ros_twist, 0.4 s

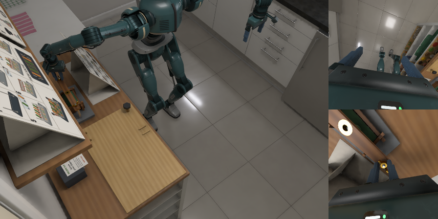R -90 -679 151, 0 0 -100, -61 -80 0, 23. L 540 209 391, 0 0 -100, 0 -100 0, 110. Base. Camera 1160 -959 1403, -44 39 -81, 65 76 1

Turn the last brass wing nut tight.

right_twist: {linear: {x: 0.000, y: 0.000, z: 0.000}, angular: {x: 0.00, y: 0.00, z: -0.11}}
right_gripper: {position: 0.011}
left_twist: {linear: {x: 0.000, y: 0.000, z: 0.000}, angular: {x: 0.00, y: 0.00, z: 0.00}}
left_gripper: {position: 0.110}
cmd_vel: {linear: {x: 0.000, y: 0.000}, angular: {z: 0.000}}
